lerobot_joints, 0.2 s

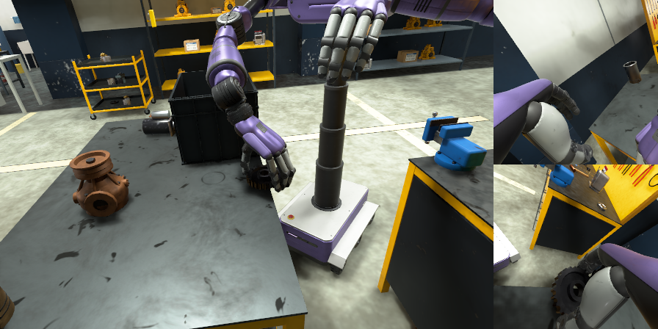R joints 71 -3 -96 38 110 -60 -75, 803 72 957, 5 -14 -99, -26 95 -15, 127, tips 27 10 218, 37 164 219, 6 163 220, -22 156 213, -48 161 189. L joints 62 50 -62 131 22 -92 83, 763 288 1348, 38 -6 -92, -90 -27 -35, 90, tips 27 -24 218, 37 -140 219, 7 -140 220, -22 -141 213, -48 -145 192. Torso joints 765. Camera 1525 625 1539, -65 -57 -50, -63 77 -7
{"right_j1.pos": 70.9, "right_j2.pos": -2.8, "right_j3.pos": -96.2, "right_j4.pos": 37.9, "right_j5.pos": 110.1, "right_j6.pos": -60.0, "right_j7.pos": -74.8, "right_grip.pos": 76, "right_thumb_x.pos": 26.7, "right_thumb_y.pos": 10.0, "right_thumb_z.pos": 218.0, "right_index_x.pos": 36.5, "right_index_y.pos": 163.5, "right_index_z.pos": 219.5, "right_middle_x.pos": 6.4, "right_middle_y.pos": 163.1, "right_middle_z.pos": 219.8, "right_ring_x.pos": -21.7, "right_ring_y.pos": 156.3, "right_ring_z.pos": 212.7, "right_little_x.pos": -48.2, "right_little_y.pos": 160.9, "right_little_z.pos": 189.4, "left_j1.pos": 61.9, "left_j2.pos": 49.5, "left_j3.pos": -61.8, "left_j4.pos": 130.7, "left_j5.pos": 21.5, "left_j6.pos": -92.1, "left_j7.pos": 83.3, "left_grip.pos": 53, "left_thumb_x.pos": 26.6, "left_thumb_y.pos": -24.1, "left_thumb_z.pos": 218.0, "left_index_x.pos": 36.6, "left_index_y.pos": -139.6, "left_index_z.pos": 219.3, "left_middle_x.pos": 6.9, "left_middle_y.pos": -140.2, "left_middle_z.pos": 219.6, "left_ring_x.pos": -22.1, "left_ring_y.pos": -141.0, "left_ring_z.pos": 213.1, "left_little_x.pos": -47.9, "left_little_y.pos": -144.6, "left_little_z.pos": 191.5, "t1.pos": 764.8}

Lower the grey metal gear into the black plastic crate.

{"right_j1.pos": 71.3, "right_j2.pos": -2.1, "right_j3.pos": -96.3, "right_j4.pos": 39.3, "right_j5.pos": 110.0, "right_j6.pos": -59.7, "right_j7.pos": -74.1, "right_grip.pos": 67, "right_thumb_x.pos": 27.4, "right_thumb_y.pos": 36.2, "right_thumb_z.pos": 216.9, "right_index_x.pos": 36.6, "right_index_y.pos": 148.0, "right_index_z.pos": 220.8, "right_middle_x.pos": 6.8, "right_middle_y.pos": 153.5, "right_middle_z.pos": 219.2, "right_ring_x.pos": -21.7, "right_ring_y.pos": 156.1, "right_ring_z.pos": 212.7, "right_little_x.pos": -48.2, "right_little_y.pos": 160.9, "right_little_z.pos": 189.7, "left_j1.pos": 61.9, "left_j2.pos": 49.5, "left_j3.pos": -61.8, "left_j4.pos": 130.8, "left_j5.pos": 21.5, "left_j6.pos": -92.1, "left_j7.pos": 83.4, "left_grip.pos": 53, "left_thumb_x.pos": 26.6, "left_thumb_y.pos": -24.0, "left_thumb_z.pos": 218.0, "left_index_x.pos": 36.6, "left_index_y.pos": -139.7, "left_index_z.pos": 219.3, "left_middle_x.pos": 6.9, "left_middle_y.pos": -140.1, "left_middle_z.pos": 219.6, "left_ring_x.pos": -22.1, "left_ring_y.pos": -141.0, "left_ring_z.pos": 213.2, "left_little_x.pos": -47.9, "left_little_y.pos": -143.7, "left_little_z.pos": 191.3, "t1.pos": 765.3}
